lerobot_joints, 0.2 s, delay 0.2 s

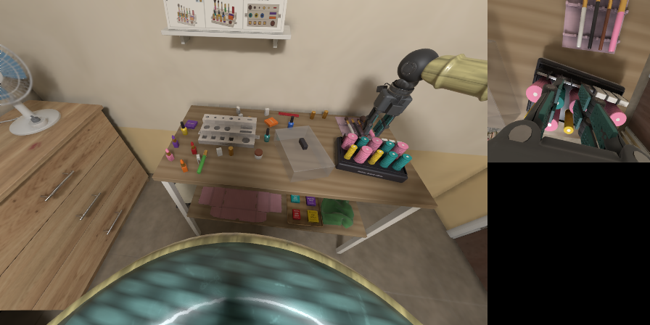R joints 120 57 58 99 -75 -82 40, 751 -388 134, 0 1 -100, -7 -100 -1, 29. Torso joints 518. Camera 126 13 582, 63 11 -77, 18 -98 0
{"j1.pos": 120.5, "j2.pos": 57.1, "j3.pos": 57.6, "j4.pos": 98.9, "j5.pos": -74.6, "j6.pos": -81.7, "j7.pos": 40.3, "grip.pos": 26, "t1.pos": 518.1}

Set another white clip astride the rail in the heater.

{"j1.pos": 119.7, "j2.pos": 51.7, "j3.pos": 59.5, "j4.pos": 104.3, "j5.pos": -73.4, "j6.pos": -79.5, "j7.pos": 45.7, "grip.pos": 26, "t1.pos": 518.1}
